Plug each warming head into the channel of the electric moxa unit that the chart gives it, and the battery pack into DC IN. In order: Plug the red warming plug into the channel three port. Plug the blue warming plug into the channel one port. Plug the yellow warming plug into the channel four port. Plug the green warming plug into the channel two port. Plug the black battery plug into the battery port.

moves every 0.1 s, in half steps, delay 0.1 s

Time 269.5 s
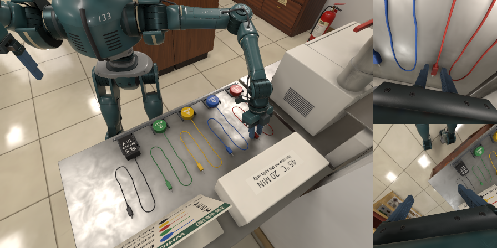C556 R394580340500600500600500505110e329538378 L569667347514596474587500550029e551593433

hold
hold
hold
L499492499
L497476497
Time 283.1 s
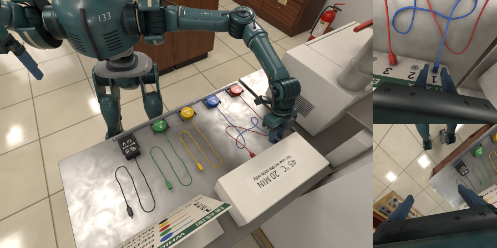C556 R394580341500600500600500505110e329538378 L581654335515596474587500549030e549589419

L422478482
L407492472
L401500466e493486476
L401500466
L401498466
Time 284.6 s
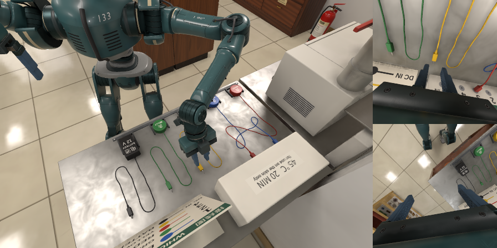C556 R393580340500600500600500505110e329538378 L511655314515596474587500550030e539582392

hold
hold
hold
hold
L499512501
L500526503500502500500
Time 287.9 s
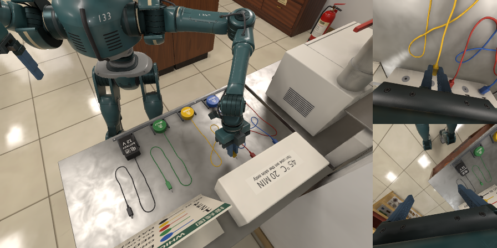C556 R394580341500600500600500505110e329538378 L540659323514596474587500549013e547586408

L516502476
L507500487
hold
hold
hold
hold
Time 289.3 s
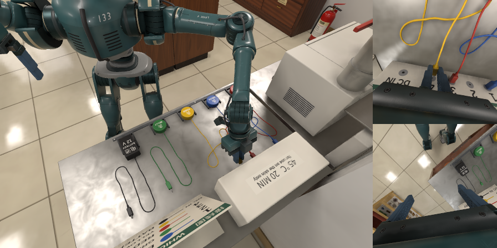C556 R394580340500600500600500505110e329538378 L545659317515596474587500549013e545586403

L507500487499500499500
L511500483
L513500479
L513500479497500497500
L513500482
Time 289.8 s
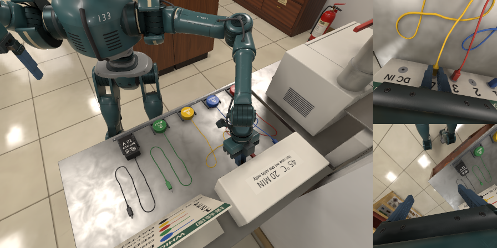C556 R393579341500600500600500505110e329538378 L546659314514596475587499549013e543586400

hold
L508500489
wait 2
L504500493
L503500497497500500500
L500500500
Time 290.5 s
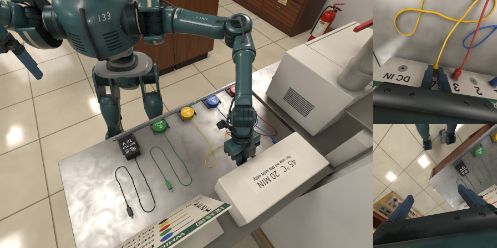C556 R393579341500600500600500505110e329538378 L547659313515595474587499549013e543586399

L500500503500500500500
hold
hold
hold
L500500503501500501517
hold
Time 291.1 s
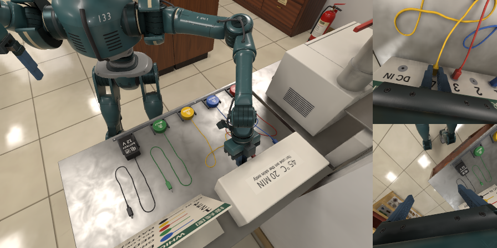C556 R394580340500600500600500505110e329538378 L547659313515595474587500548013e543586400

hold
hold
L499500504
hold
hold
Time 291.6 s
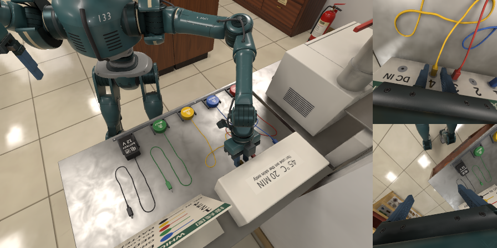C556 R394580341500600500600500505110e329538378 L547659314514596474587500548030e543586400

hold
L497490503
L490472507
L473460507
L449460500
L428470487500498500500
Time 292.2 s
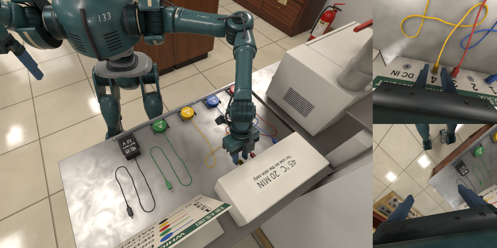C556 R394580341500600500600500505110e329538378 L544654315514596475587500548030e544585402

L409486477
L400496470e470480448
L397500468
L397498468500498500500
L398500469
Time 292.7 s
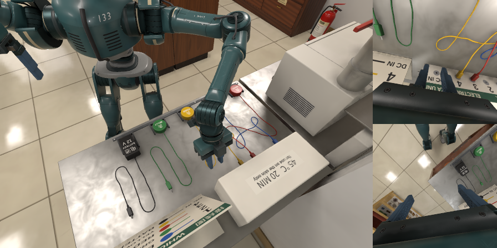C556 R394580340500600500600500505110e329538378 L519650309515596475587500549030e538580391

L397500468
L397500468
L401506469499498501500
L412516475e445498453
L434526482
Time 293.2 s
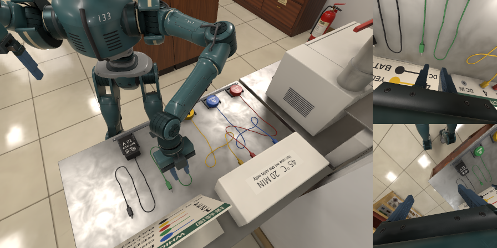C556 R393580340500600500600500505110e329538378 L491650300515596475586500551030e524579375

L466530489
L487526496
hold
L500502500
L500500500
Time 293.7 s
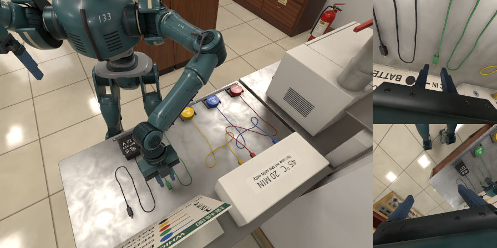C556 R394580340500600500600500505110e330538378 L481657298515596475586500551030e517581369

hold
hold
L500512500
L500526500500502500500
L503538500
L501544501
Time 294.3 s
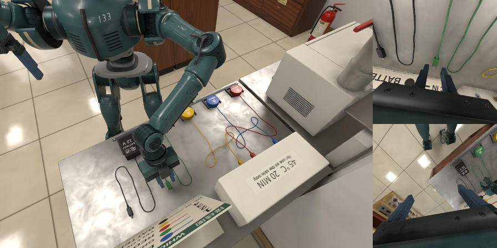C556 R393580340500600500600500505110e329538378 L481660298514596475586500550030e517583369

L500538500499500499500
L500524500
L500512500
hold
hold
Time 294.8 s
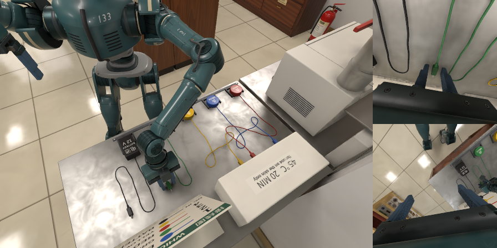C556 R393580340500600500600500505110e329538378 L481668298515595474586500550030e516587368

hold
hold
L500500500500500500470
hold
hold
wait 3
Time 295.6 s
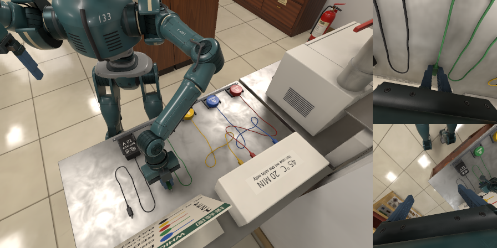C556 R393580340500600500600500505110e329538378 L481668298515595474586500550013e516587368

L500490500
L500470500
L507450504
L518436510
L540442520
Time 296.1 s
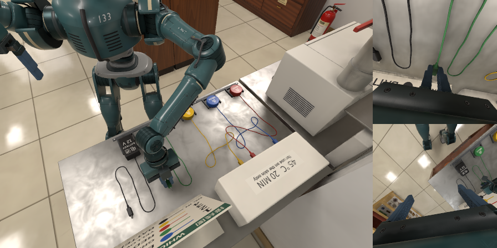C556 R393580340500600500600500505110e329538378 L482663298515595474587500550013e517584369

L564464532
L581484541501500501500
L589496547e561496564
L592500549e558498569
L593500548501502499500
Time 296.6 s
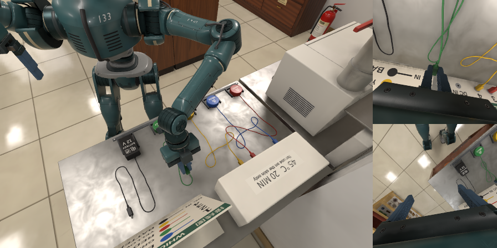C556 R394579340500600500600500505110e329538378 L500653307514596474587500550013e531580383

L595502549
L592502549
L592500549
L593500548
L593500548
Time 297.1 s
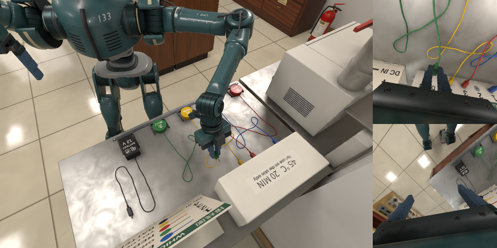C556 R394580340500600500600500505110e329538378 L526653320515596474587500549013e545583403

L593500548
L593502548501500501500
L592502549
L588504542
L579510531
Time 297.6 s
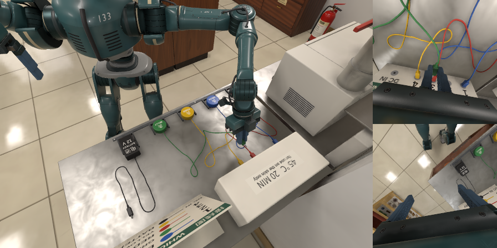C556 R394580340500600500600500505110e329538378 L552653334514596475587500549013e550589422

L561520513
L540530489
L525528475
L520516472e491488463
L513506479499502499500
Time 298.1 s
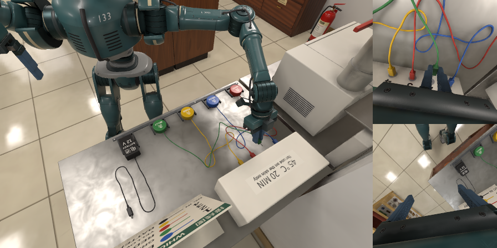C556 R394580340500600500600500505110e329538378 L567658335514596475587500549013e550590422

L506498489
L501500496500500500500
hold
hold
hold
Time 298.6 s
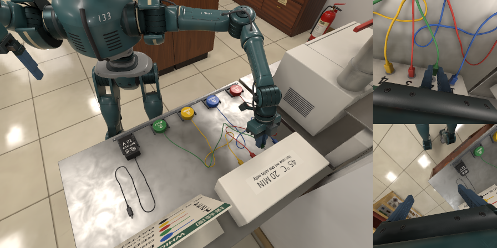C556 R394580340500600500600500505110e329538378 L568659331514596474587500549013e549588418

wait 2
L503500497
L506500494
L504500493
L504500493
L504498493
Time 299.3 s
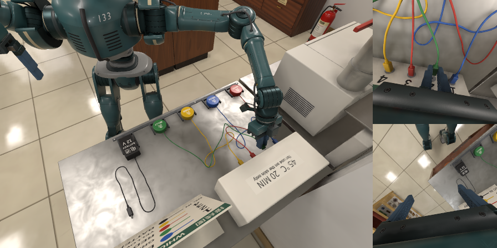C556 R394580340500600500600500505110e329538378 L569659330514596474587500549013e549588417

L506498492
L507500487499500499500
L510500482
L513500479497500497500
L513500479
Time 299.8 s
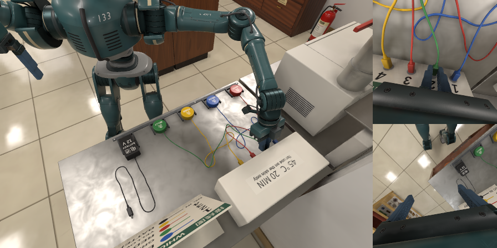C556 R393579341500600500600500505110e329538378 L571659328514596475587500549013e548588414

L513500482
hold
hold
L506500494
L501500499497500500500
L500500500
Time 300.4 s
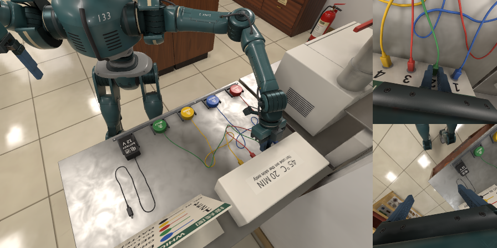C556 R393579341500600500600500505110e329538378 L571659327515596474587500548013e548588412

L500500503500500500500
hold
L499500504
hold
hold
L499500504501500501517
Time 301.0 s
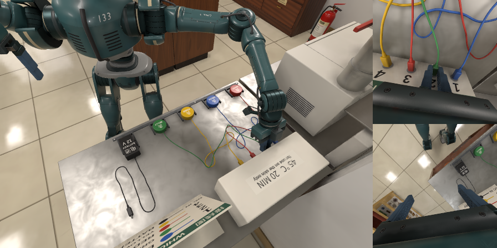C556 R394580340500600500600500505110e329538378 L571659327515595474587500548013e548588413

hold
hold
hold
L496490501
L492472506
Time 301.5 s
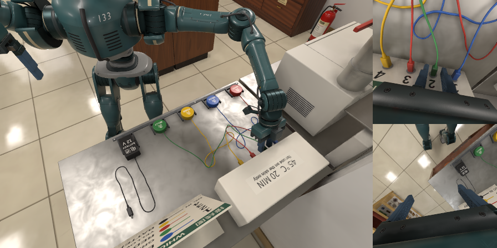C556 R394580340500600500600500505110e329538378 L571659327514596474587500549030e548588413

L477462506
L459462499
L438470483
L419484468e491482472
L408496459
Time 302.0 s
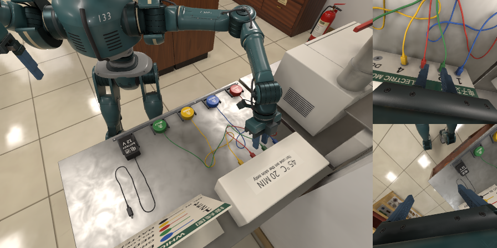C556 R394580341500600500600500505110e329538378 L564651327514596474587500549030e549586415

L407498458
L405502459
L407500458500500500500
L405500456
L405500456
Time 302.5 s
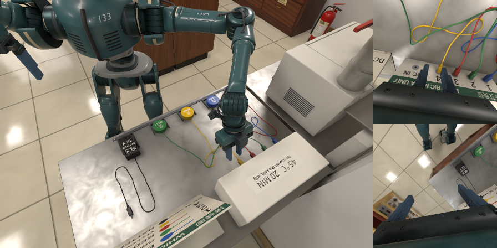C556 R394579341500600500600500505110e329538378 L539650317514596474587500549030e544582402

L407498458e462484436
L407498458e456482436
L407498458
L407500458
L407500458500498500500
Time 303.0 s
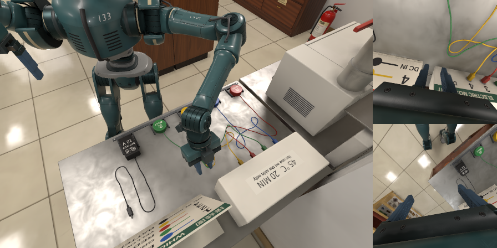C556 R393580341500600500600500505110e329538378 L510650304514596475587500549030e533578384

L407500458
L405498456
L407498458
L405498459
L404500458e417506453
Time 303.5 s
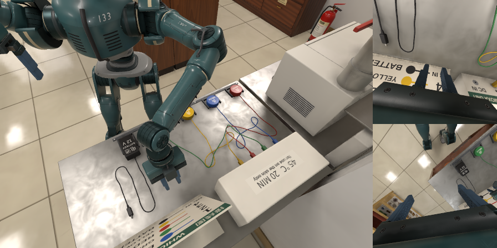C556 R393580340500600500600500505110e329538378 L484650292515596475587499550030e515579368

L407500458e411504459
L407500458
L412506461
L424518466
L443526475
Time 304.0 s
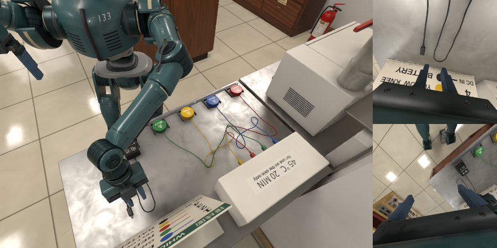C556 R393580340500600500600500505110e329538378 L458650281515596476587499550030e489582357

L469532486
L490524493
L499512499
hold
hold
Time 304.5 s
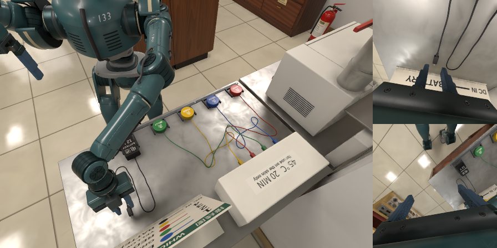C556 R394580340500600500600500505110e329538378 L450657277514596475587500549030e479588355

hold
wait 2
L501512499
L503526497
L501540499497502500500
L501544499
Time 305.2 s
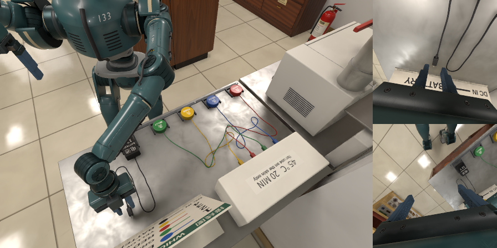C556 R394580341500600500600500505110e329538378 L450659277514596475587500549030e478590355

L501536499500500500500
L499524499
L499512499
L500504500
hold
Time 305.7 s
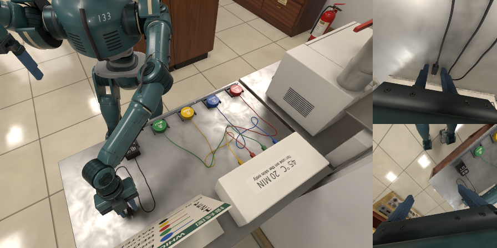C556 R393580340500600500600500505110e329538378 L450668277514596474587500549030e477595355

hold
L500500500
hold
hold
L500500500500500500470
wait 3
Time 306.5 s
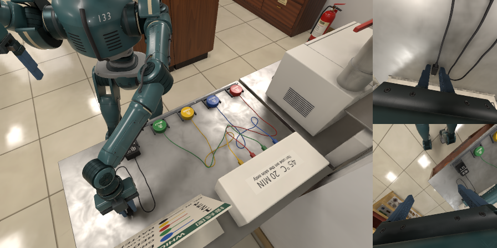C556 R393580340500600500600500505110e329538378 L450668277514596474587500549018e477595355

hold
hold
L501492501
L503474503
L517460508
L535456518
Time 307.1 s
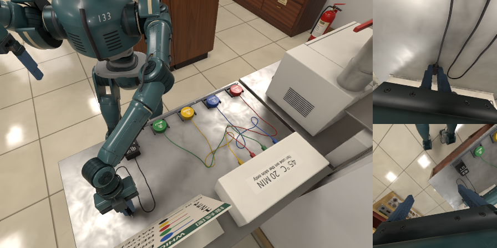C556 R393580340500600500600500505110e329538378 L451666277514596474587500549013e479593355

L557466531
L575482541
L586496547
L588500548
L588500548
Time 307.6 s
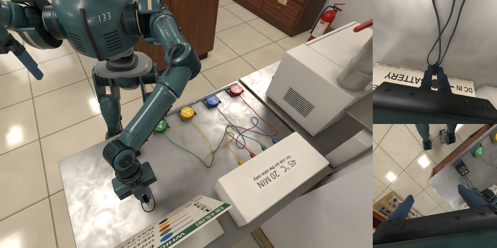C556 R394580340500600500600500505110e329538378 L465658285514595474587501549013e500584360

L588502548
L588502548e574484551
L588502548
L588500548
L588500548
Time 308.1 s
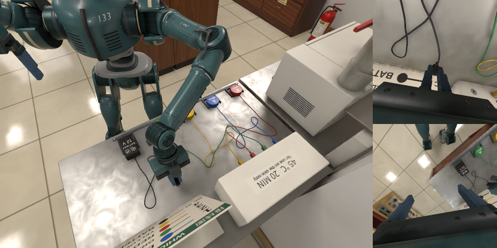C556 R394580340500600500600500505110e329538378 L489658298514595474587501549013e522580373

L588502548
L588500548
L583500541
L576504531
L561506513
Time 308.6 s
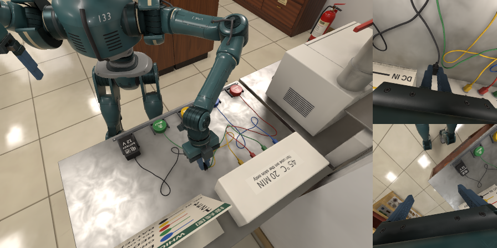C556 R394580341500600500600500505110e329538378 L516658312514595474587500549013e538581391

L542506489
L528506475
L518504473e487496479
L513502479
L506498489500500500500
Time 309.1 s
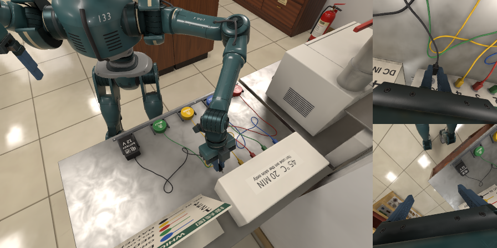C556 R393580340500600500600500505110e329538378 L527660309514596474587500549013e539583392

hold
hold
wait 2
L501500499
hold
hold
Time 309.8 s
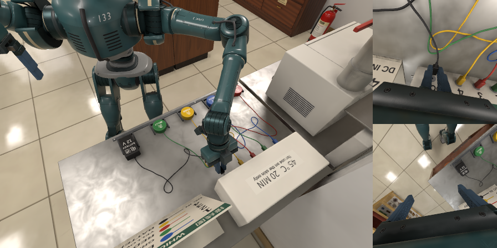C556 R394580340500600500600500505110e329538378 L528659308514596474587500549013e538582391

hold
L501500496
L506498492
L506498492
L504500493
L506500492
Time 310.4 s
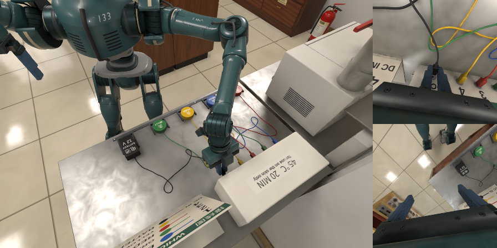C556 R394580340500600500600500505110e329538378 L528659306514596474587500549013e538583390

L506500492
L508500489499500499500
L510500484
L513500482
L513500479494498497500
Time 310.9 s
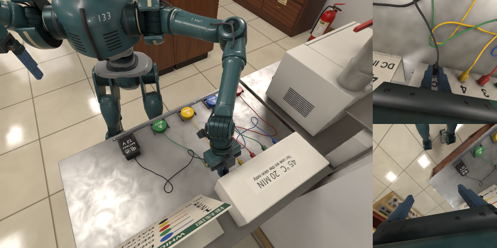C556 R393579341500600500600500505110e329538378 L529659304514596475587500549013e536583388

hold
L510500487
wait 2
L506500492497500500500
L503500497
L501500501499500499500
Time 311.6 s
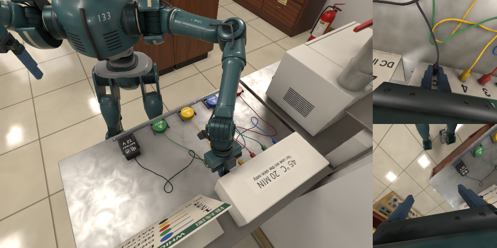C556 R393579341500600500600500505110e329538378 L530659303514596474587500549013e536583388

L500500503500500500500
hold
L499500504
hold
hold
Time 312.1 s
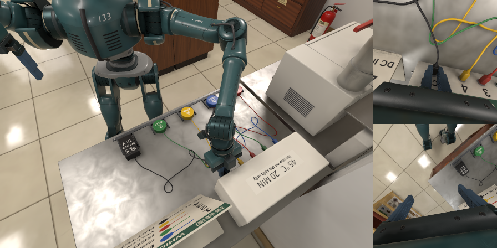C556 R394580340500600500600500505110e329538378 L530659303514595474587500549013e537583388

L499500504503500500533
hold
hold
L500500500
hold
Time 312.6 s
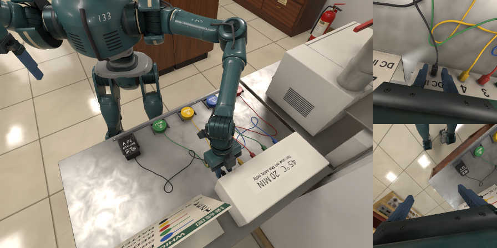C556 R394580341500600500600500505110e329538378 L530659304514596475587500549038e536583388

hold
L497490503
L494472508
L487450521
L477432537
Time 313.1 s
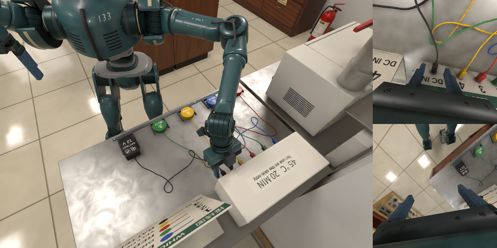C556 R394580340500600500600500505110e329538378 L529655305514596475587500549046e537582389

L470424550
L463426559
L460430568
L458434571e518484549
L458438568501500501500e513486541
